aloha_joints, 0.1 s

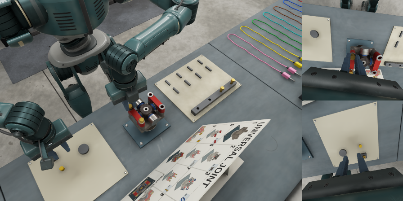R joints 104 62 -110 110 94 -80 47, 429 -292 116, 1 0 -100, 0 -100 0, 27. L joints 91 7 -87 85 -90 94 -109, 444 -41 155, 1 1 -100, 13 99 1, 14. Torso joints 429. Base. Camera 761 -211 716, -43 35 -83, 62 78 1
[1.593, 0.117, -1.519, 1.479, -1.568, 1.638, -1.908, 0.13, 1.824, 1.077, -1.926, 1.920, 1.632, -1.404, 0.812, 0.25, 0.429, 0.000, 0.000, 0.000]

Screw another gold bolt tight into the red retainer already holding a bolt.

[1.593, 0.115, -1.518, 1.475, -1.564, 1.644, -2.441, 0.10, 1.824, 1.077, -1.926, 1.921, 1.632, -1.404, 0.813, 0.25, 0.429, 0.000, 0.000, 0.000]
